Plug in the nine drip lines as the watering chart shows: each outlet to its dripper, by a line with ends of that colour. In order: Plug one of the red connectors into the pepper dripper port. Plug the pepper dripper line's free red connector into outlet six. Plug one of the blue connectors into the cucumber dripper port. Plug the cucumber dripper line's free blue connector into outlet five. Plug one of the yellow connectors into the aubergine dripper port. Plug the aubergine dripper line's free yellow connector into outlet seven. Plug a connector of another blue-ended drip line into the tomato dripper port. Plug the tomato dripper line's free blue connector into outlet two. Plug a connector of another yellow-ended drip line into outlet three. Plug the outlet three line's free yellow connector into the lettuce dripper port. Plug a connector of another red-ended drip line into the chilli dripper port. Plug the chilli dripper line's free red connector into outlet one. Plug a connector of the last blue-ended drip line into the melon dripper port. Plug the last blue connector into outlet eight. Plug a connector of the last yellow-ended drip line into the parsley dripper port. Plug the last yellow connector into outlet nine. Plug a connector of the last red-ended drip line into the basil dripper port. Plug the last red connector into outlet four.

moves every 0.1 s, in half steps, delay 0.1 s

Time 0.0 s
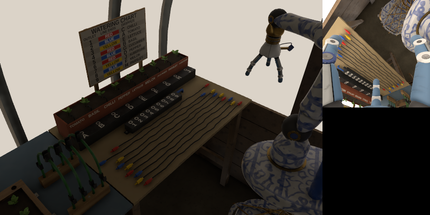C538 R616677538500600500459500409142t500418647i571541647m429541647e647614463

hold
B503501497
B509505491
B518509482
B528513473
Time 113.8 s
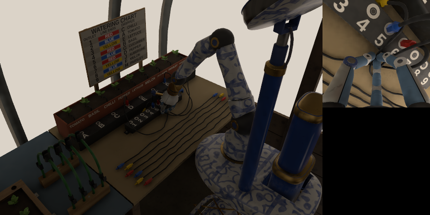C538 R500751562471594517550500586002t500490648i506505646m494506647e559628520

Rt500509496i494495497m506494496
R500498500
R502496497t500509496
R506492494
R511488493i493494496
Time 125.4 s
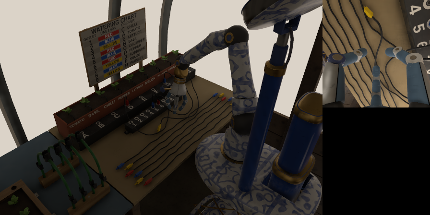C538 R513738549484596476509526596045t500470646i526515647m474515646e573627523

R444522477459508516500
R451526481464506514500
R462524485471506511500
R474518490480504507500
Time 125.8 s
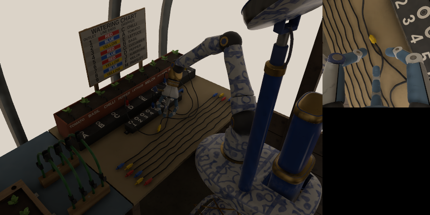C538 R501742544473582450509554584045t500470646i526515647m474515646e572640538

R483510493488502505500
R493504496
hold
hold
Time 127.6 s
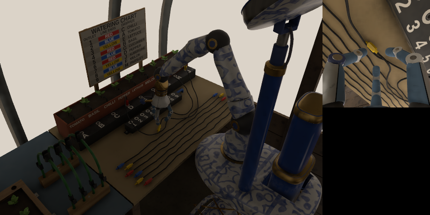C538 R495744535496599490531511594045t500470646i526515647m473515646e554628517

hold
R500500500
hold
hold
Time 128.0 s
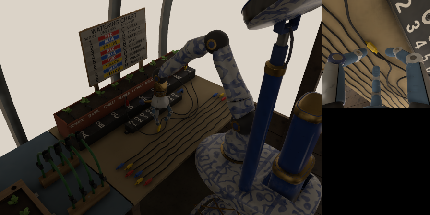C538 R495744535497600492531509595045t500470646i526515647m473515646e553628515

hold
hold
hold
hold
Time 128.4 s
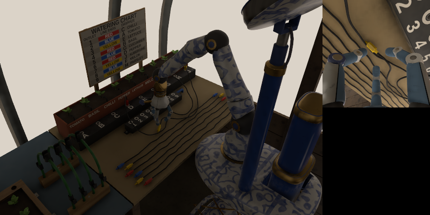C538 R495744535497600492531509595045t500470646i526515647m473515646e553628515

hold
R499506493500502500500t500504500i497498500m503498500
R496514486t500505500i496498500
R495522481500504500500i496498500m504498500
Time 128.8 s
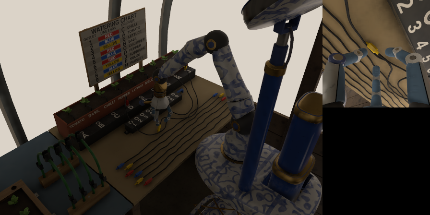C538 R495745534497600492532509594042t500472646i525514647m475515646e552628515

R497528477500506500500t500505500i496498500m504498500
R496528482t500505500i496498500m504498500
R496526491500502500500i496498500m504498500
R500520496t500505500i496498500m504498500
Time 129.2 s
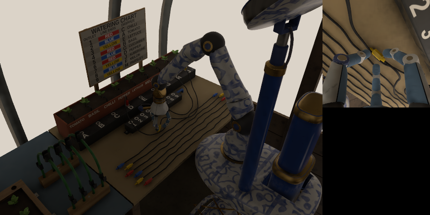C538 R494751530497600492535509593031t500478646i521512647m479512646e549630515

R501514498t500505500i496498500m504498500
Ri496498500m504498500
Rt500505500i496498500m504498500
Rt500505500i496497500m504498500
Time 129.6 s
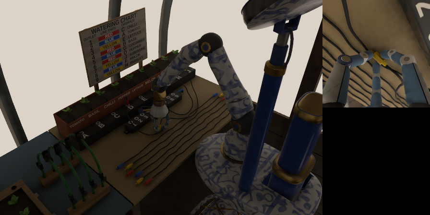C538 R494753530497600492535509593021t500483646i516509647m483510646e547631516

Ri495497500m504497500
Rt500505500i495497500m504497500
Rt500501500i498499499m501499500
Rt500506496i491495494m509495495
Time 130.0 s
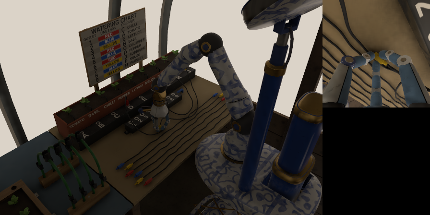C538 R494753530497600492535509593013t500488647i513507648m486508647e547631516

Rt500512493i483491489m517491489
Rt500515491i479489486m522488485
Rt500511494m518491488
hold
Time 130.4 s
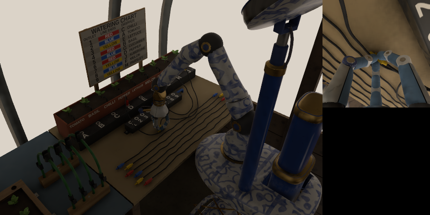C538 R494753530497600492535509593003t500495642i511504645m489505645e547631516

hold
R502494501t500507496
R502482504502498501500
R504466514506490506500t500504498i484493491m515493491
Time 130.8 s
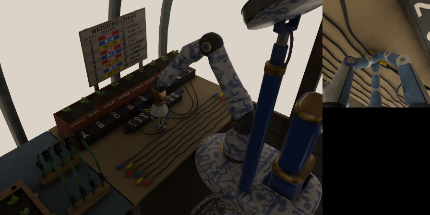C538 R494752530497600492535509593002t500496642i511504645m489505645e548631516

R509450526510482510500t500502499i487495493m512495493
R516438541517472514500
R522432558524464518500
R526430572530458519500
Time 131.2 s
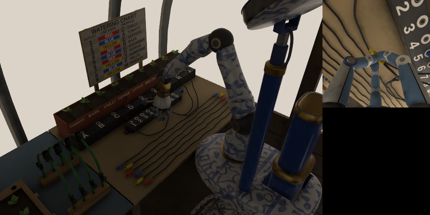C538 R496741538488599501518501598002t500496642i511503645m488504645e556625512

R530434581536458518500
R533444588536460514500
R535452593536464509500
R534460598535466506500
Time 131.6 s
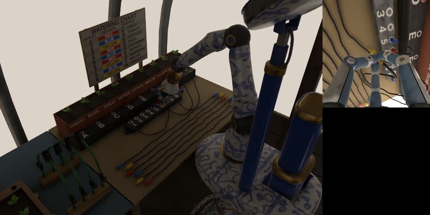C538 R502727557473594521488475596002t500496642i511503645m488504645e569618505

R534468598536466505500t500503498i486495492m513495492e535500515
R529482590537466503500t500505497i484494490m515494491e534506526
R522498579536464505500t500507496i482493488m517493489
R507522557536460509500i481492488m518493489
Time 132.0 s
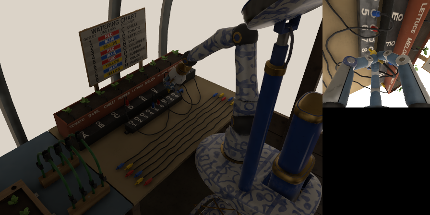C538 R509721578462585537466450580002t500496642i511503645m488504645e577618507

R497546537536458514500
R485564514533458519500
R478574499529458521500
R477568492524462523500
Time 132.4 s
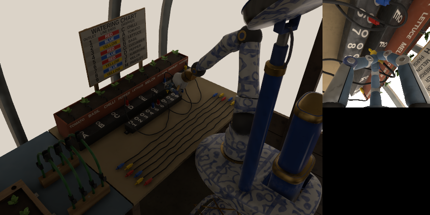C538 R507731585440569541452428550002t500496642i511503645m488504645e586626523

R483556490517468523500
R487538490508478518500e545568558
R492522493502488513500
R496512495502494505500t500502498i487496492m512496493
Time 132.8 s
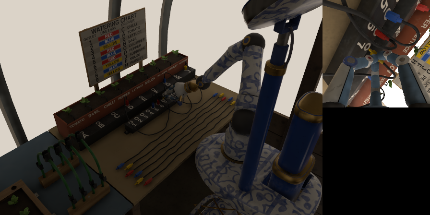C538 R503741584424555534455417532002t500496642i511503645m488504645e597643540

R499504497t500504498i486495492m513495493
hold
Rt500504499
hold
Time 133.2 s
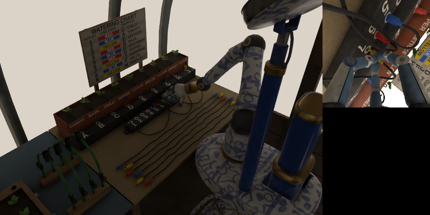C538 R502741583422553533456416531002t500496642i511503645m488504645e599645542

R500500500500500496500
R497496501500500491500m514495493
R496494500500500484500t500504498
R496492500499500481500
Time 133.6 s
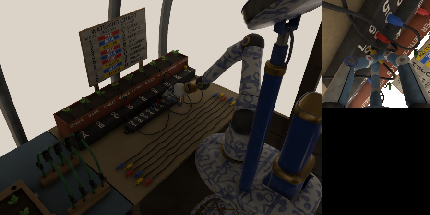C538 R502741584425557533452418531002t500496643i511504645m488504645e597644541

R496496500500500484500t500505497i484494491m515494491
R498504499501500489500t500504498i485494492m514495492
R498510499501500494500
R500514500
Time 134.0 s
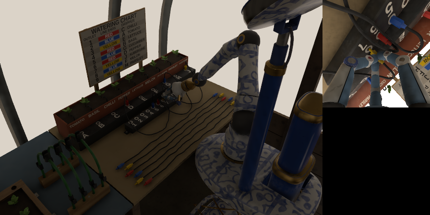C538 R502742583431564533443423530002t500497643i511504646m488504645e590638537

R500514500t500505497i484493490m515494491
R500514500t500506497i482492489m517492490
Rt500507496i480490487m519491488
Rt500508496i479489486m520490487
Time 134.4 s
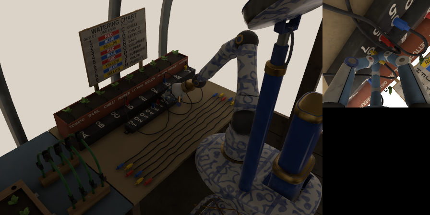C538 R502744583431564534443424530001t500498642i510505646m489505646e589639538

hold
hold
R500502500t500505496i481490487m519491488
R500500500t500497500i490495494m510496494
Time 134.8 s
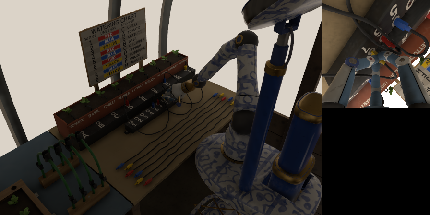C538 R502744583431565534443424530001t500499642i510505646m489505646e589639538

R500496500497498494500t500487503i501502499m500502499
R500490500494496485500t500485505i505505501m496504501
R499480502492494477500i506506501m495505501
R495472504489494471500t500494502i506505502m496505502
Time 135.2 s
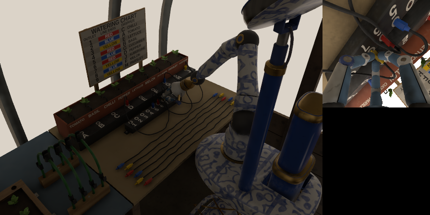C538 R502742583436571530437429531013t500486646i512507646m487507646e589638537

R492480507487494470500i505503501m498502501
R491492508490494473500
R494498506494496485500
hold
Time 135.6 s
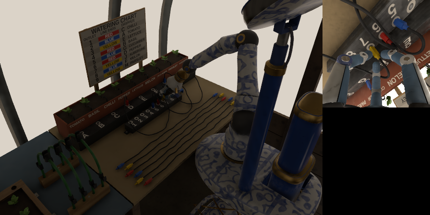C538 R501739584450584521422446533022t500482647i517510647m484510647e589638537

hold
Ri500500501
Ri495497501m505497500
Ri490494495m510494495
Ri490494495m510494495
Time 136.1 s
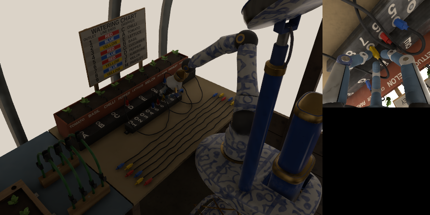C538 R501739584451585521422447533019t500482647i515509648m486508647e588638537

Ri490494495m510494495
Ri490495494m510495494
Ri490496494
hold
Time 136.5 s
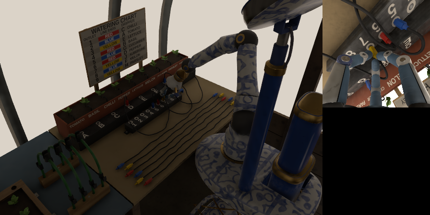C538 R501739584451585521422447533008t500482647i510503644m492503643e588638537

Ri491499495m509498495
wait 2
Ri491499496m508499496
hold
R500502500
R498512499
R498522499498500499500
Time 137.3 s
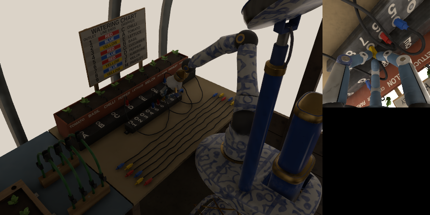C538 R501739584451584521422446533008t500482647i510503643m492502643e588638537

R499526497
R501528498
R501532498i494496497m505498498
R498534499
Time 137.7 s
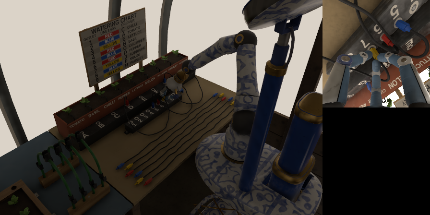C538 R501741584450584521422446533010t500482647i509507643m491506642e587639538

hold
R495526502
hold
R494526503
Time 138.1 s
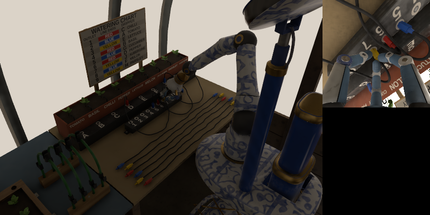C538 R501742584450584522423446533011t500482647i509508642m491506642e587639538

R491526504
R491524504
R495514502
R495504502
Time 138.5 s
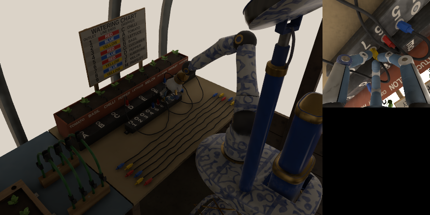C538 R501742584450584521423446533010t500482647i509506642m491504641e587639539

R495494502499500497500
R497488501
R497490501i495499498m505501499
hold
